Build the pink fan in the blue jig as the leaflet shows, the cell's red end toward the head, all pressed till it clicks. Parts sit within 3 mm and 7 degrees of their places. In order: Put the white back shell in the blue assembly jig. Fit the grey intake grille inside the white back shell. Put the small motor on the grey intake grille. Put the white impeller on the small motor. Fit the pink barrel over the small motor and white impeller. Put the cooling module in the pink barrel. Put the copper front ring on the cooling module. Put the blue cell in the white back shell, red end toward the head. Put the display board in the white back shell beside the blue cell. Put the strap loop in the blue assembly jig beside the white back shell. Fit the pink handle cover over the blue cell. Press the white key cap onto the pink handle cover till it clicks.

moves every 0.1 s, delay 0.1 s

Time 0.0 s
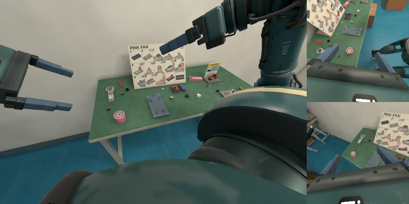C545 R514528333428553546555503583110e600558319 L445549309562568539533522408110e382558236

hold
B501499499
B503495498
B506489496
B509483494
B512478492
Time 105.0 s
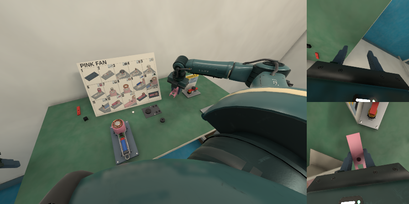C545 R537612382505597524583509445033e594550327 L379604272477594523425498434060e374548186

R469494460500470499500
R466495458500471498500
R465495457500472498500
R464495457500473498500
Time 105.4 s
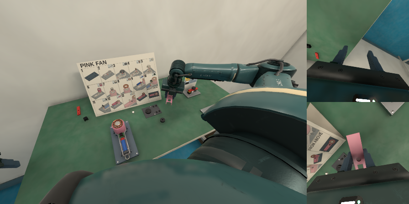C545 R522609363496597526599507491033e595550326 L379604272477594523425498434060e374548186

R464495457500473498500e486504511
R464495457501473499500e481503513
R464495457501473499500e479507514
R464495457501474499500e473509516
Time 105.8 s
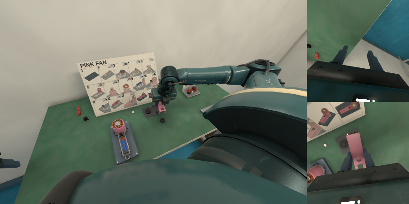C545 R507607344488596524595504530033e588552331 L379604272477594523425498434060e374548186

R464495456501474499500e469510517
R464495456502473499500
R465495456502473499500
R465495456502473499500
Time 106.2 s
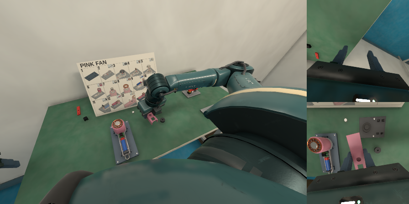C545 R492605326481596521577501564033e573557338 L379604272477594523425498434060e374548186

R464495455502473500500
R464494455502473500500
R465494456502473500500
R465495455502473500500e445502504
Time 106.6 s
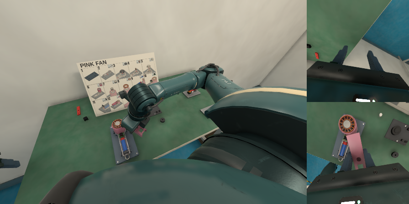C545 R477603308475596515545497589033e550561343 L379604272477594523425498434060e374548186

R467495458501475501500
R479497473500484501500
hold
R500500500
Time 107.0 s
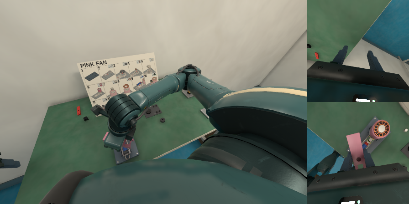C545 R468602296471595510523497597033e536561343 L379604272477594523425498434060e374548186

hold
R498499498501498500500
R488498485501488500500
R478497473501476500500
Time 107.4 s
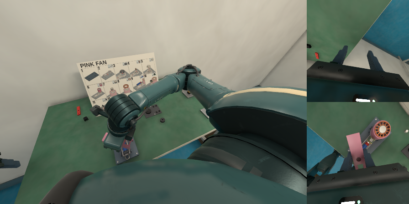C545 R465601294470595509516496599033e533561342 L379604272477594523425498434060e374548186

R479498474501470499500
R487499484501469499500
R496500495500468499500
R501502502500468499500
